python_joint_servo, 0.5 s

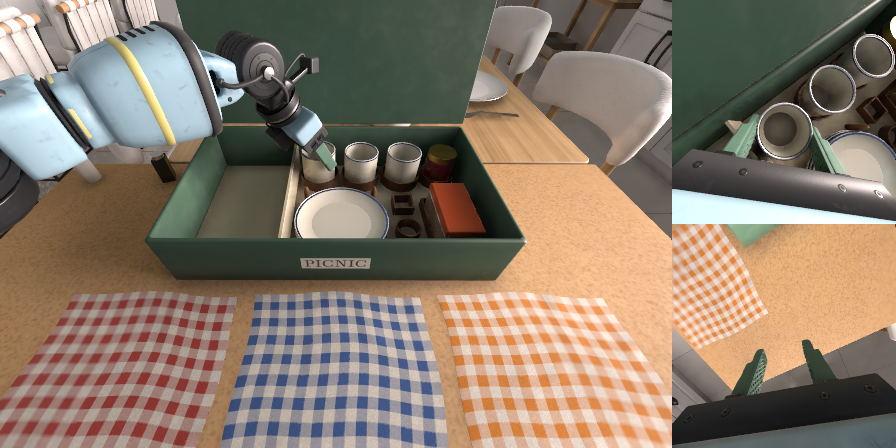R joints 141 73 -78 102 -80 113 -43, 466 -441 186, 1 0 -100, 96 -27 1, 50. L joints 131 17 -94 65 -83 61 -3, 709 35 72, 30 -38 -88, -77 -64 1, 65. Torso joints 243. Base. Head 0 48. Camera 242 0 391, 67 0 -74, 0 -100 0
right.servo_j([2.454, 1.280, -1.359, 1.786, -1.399, 1.973, -0.751])
right.gripper.move(0.050)
left.servo_j([2.293, 0.295, -1.637, 1.132, -1.449, 1.063, -0.054])
left.gripper.move(0.065)
torso.move(0.243)
base.move(0.000, 0.000, 0.000)
head.move(-0.001, 0.839)

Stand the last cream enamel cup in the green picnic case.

right.servo_j([2.453, 1.279, -1.360, 1.785, -1.400, 1.972, -0.752])
left.servo_j([2.281, 0.294, -1.641, 1.131, -1.456, 1.052, -0.055])
left.gripper.move(0.055)
